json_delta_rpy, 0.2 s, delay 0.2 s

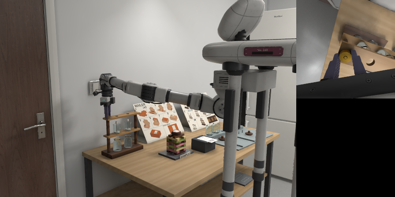R 904 187 1041, 0 0 -100, 53 -85 1, 27. Base. Camera -401 1156 1419, 69 -70 -17, -71 -70 -1

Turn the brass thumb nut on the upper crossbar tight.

{"arm": {"position": {"x": -0.4, "y": -0.8, "z": 0.9}, "rotation": {"roll": 0.0, "pitch": 0.0, "yaw": -0.6}, "grip": 0.00}}
